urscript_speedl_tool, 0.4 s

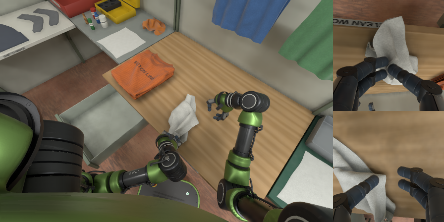R 235 645 361, -12 99 11, 67 16 -72, 29, tips 0 -24 145, 12 22 146, -12 22 146. L 33 680 241, 28 82 50, -74 -14 65, 0, tips 0 8 143, 12 -8 145, -12 -8 145. Base. Head 15 60. Camera 1557, 0 87 50, 100 0 0

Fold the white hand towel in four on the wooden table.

speedl(in_tool([-0.073, -0.026, 0.062, -0.06, -0.02, 0.00]), a=5) # right
rq_move(196) # right
set_thumb([0.000, 0.000, 0.000]) # right
set_index([0.000, 0.000, 0.000]) # right
set_middle([0.000, 0.000, 0.000]) # right
speedl(in_tool([0.000, 0.000, 0.000, 0.00, 0.00, 0.00]), a=5) # left
rq_move(255) # left
set_thumb([0.000, 0.000, 0.000]) # left
set_index([0.000, 0.000, 0.000]) # left
set_middle([0.000, 0.000, 0.000]) # left
set_base([0.000, 0.000, 0.000])
set_head([0.00, 0.00])
